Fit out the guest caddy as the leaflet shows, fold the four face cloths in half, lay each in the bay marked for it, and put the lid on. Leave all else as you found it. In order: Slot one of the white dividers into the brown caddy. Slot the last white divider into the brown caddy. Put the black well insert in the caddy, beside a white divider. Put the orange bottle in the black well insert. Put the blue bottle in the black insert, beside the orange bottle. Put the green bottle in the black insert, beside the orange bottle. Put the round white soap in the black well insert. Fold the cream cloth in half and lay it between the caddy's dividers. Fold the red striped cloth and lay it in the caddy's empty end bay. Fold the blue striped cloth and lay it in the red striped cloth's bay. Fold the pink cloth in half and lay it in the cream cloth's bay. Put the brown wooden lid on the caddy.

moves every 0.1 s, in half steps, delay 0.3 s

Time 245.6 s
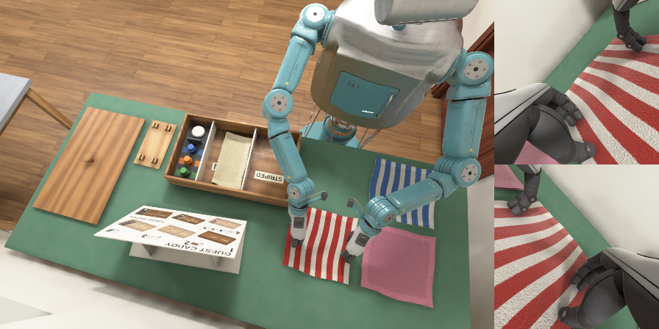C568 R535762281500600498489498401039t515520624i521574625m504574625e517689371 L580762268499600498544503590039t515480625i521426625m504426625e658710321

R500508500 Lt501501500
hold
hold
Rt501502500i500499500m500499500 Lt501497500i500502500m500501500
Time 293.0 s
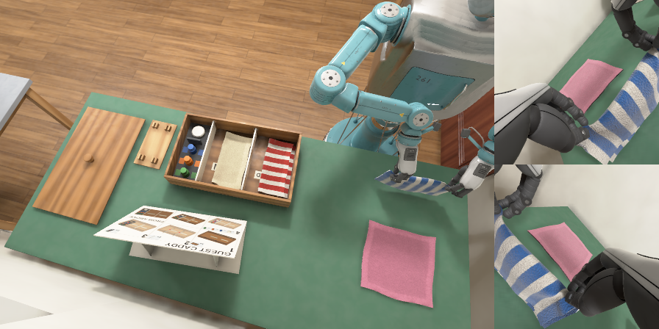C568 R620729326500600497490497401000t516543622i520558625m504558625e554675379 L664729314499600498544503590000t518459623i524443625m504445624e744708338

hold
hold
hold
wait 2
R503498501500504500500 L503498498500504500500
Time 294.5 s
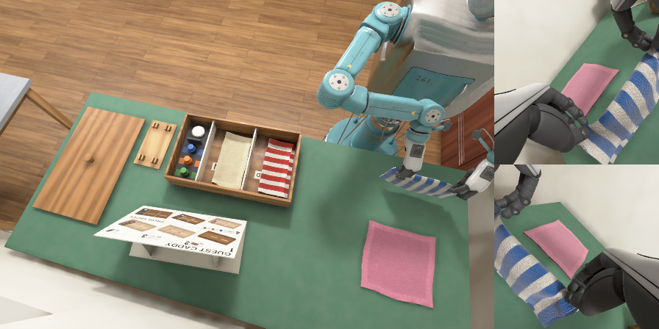C568 R625727329500600497477497403000t516543622i520558625m504558625e561674374 L668727311499600498555503584000t518459623i524443625m504446624e751704339

R529490511500518500500t503523489 L514490485500518500500
R529492511500518500500e538486478 L515490487500520500500i495519492
R531492510500518500500i500482493e544470477 L514492488500520500500
R531490510500518500500m500491496e550464478 L514492488500518500500t502476489
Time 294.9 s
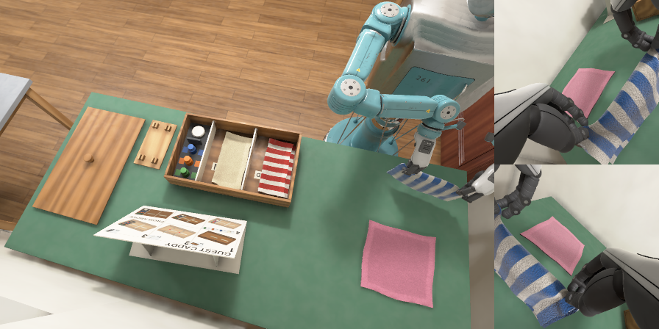C568 R631725331499600497464497407000t516543622i520558625m504558625e569675369 L671725308498600498565502576000t517458623i525443625m504446624e756701340

R532490512500518500500e549464481 L513490486500518500500
R531490510500518500500t503524488e548464484 L513490486500518500500
R533490509502518499500t503525488i498482492m501491496e548464486 L512490489500518500500i502521491
R533490509502520499500e549470488 L512490489500518500500
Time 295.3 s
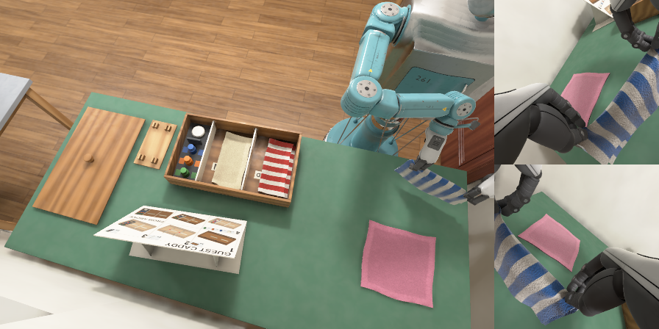C568 R638723333499600497453497412000t516542623i521557625m504558625e578670365 L674723305498600498575502566000t515458623i518442625m504446623e759698341

R533490509500520500500e550480490 L512490489500518500500m501507497
R533490509500518500500t505525488e548492491 L511490487501518502500
R533490509500518500500e547488494 L510490490500518500500
R532490507500518500500e550492494 L510492490500518500500t504475488
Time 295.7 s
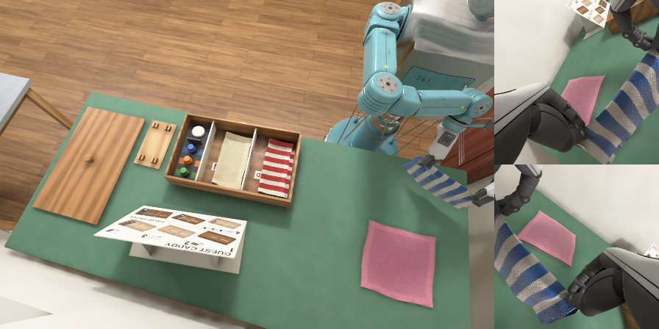C568 R644721335499600498441498419000t514542623i517556625m504557625e588663362 L676721303498600499583502556000t515458623i518442625m504446624e761696341

R529490506501516502500e542494497 L510490490498516501500
R526494506500514500500 L508492491500514500500
R520496502500510500500 L506494494500510500500
R514498504500508500500 L502498496500508500500
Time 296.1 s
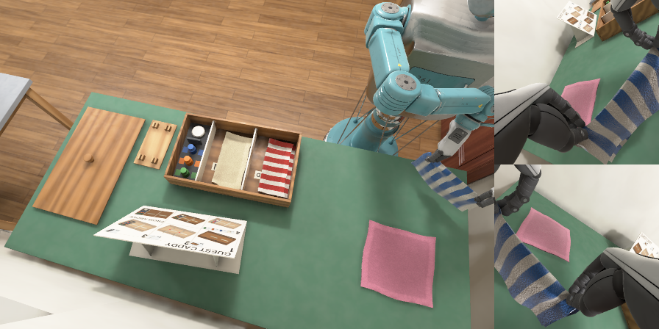C568 R651719337498600498431497428000t513542623i516556624m504557625e598661360 L678719300498600499590502544000t515458623i518442625m504446624e762694341

R508498502 L503498498
L502498499
hold
hold
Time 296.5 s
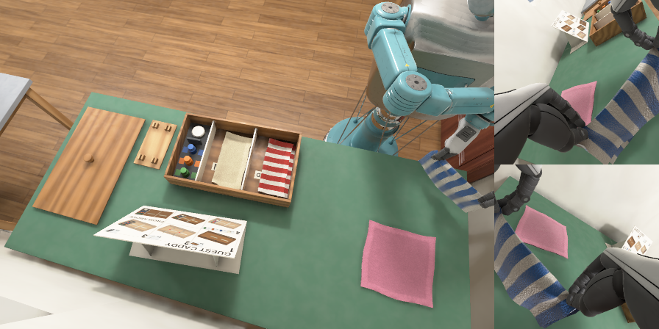C568 R655718338498600498425497434000t513542623i516556624m504557625e604661360 L679718299497600499593503537000t515458623i518442625m504446624e762694341

hold
hold
hold
hold
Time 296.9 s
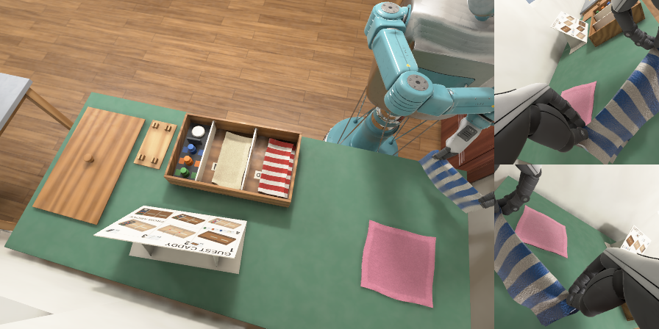C568 R656718338498600498425497434000t513542623i516556624m504558625e604661360 L680718299497600499593503536000t515458623i518442625m504446624e762694341

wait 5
B501499496
B505497487
B509494475
B512491463
R497500499 B515488452
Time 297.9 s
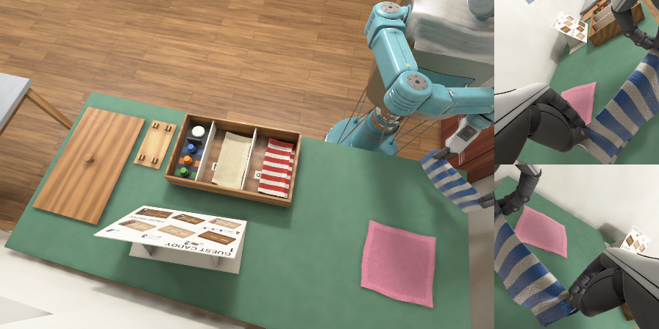C568 R655718338498600498424497435000t513542623i516556624m504558625e604661360 L678718299497600499593503535000t515458623i518442625m504446624e762694340

B519486443
B521484435
B523482429
B524481426
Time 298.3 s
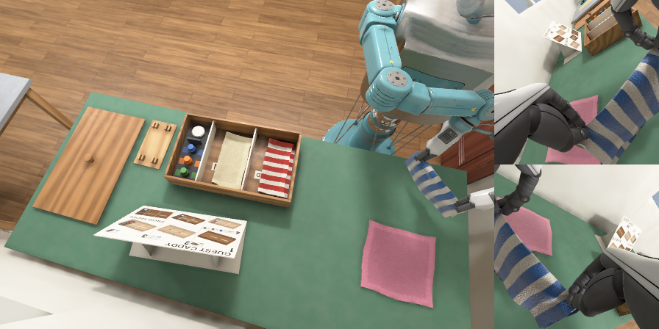C568 R637718336498600498417497444000t513542623i516556624m504558625e592661364 L656718294497600499597503524000t516458623i518442625m504446624e746694327

B524481424
B524480423
B524481425
B523482429
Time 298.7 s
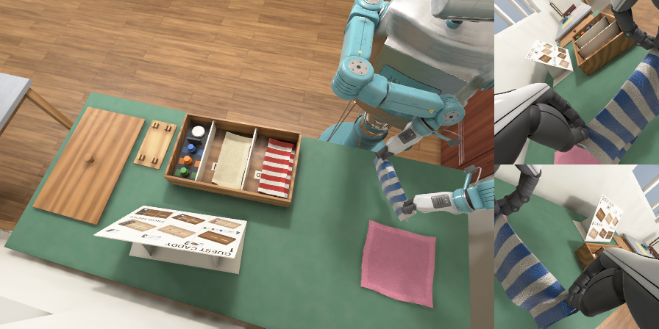C568 R606718338498600499407497464000t513542623i516556624m504558625e568661375 L615718293497600500600503502000t516458623i518441625m504446624e712694307

B521484434
B519485442
B516488451
B512491461
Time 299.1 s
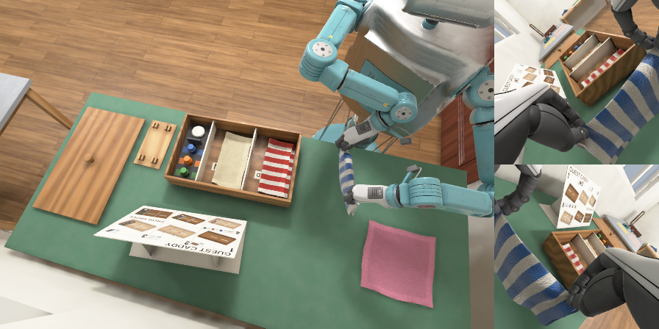C568 R575718348498600499401498485000t512542623i517555624m504558625e546661392 L574718302498600501598503480000t517458623i518441625m504446624e671694293

B509494472
B505496484
hold
hold
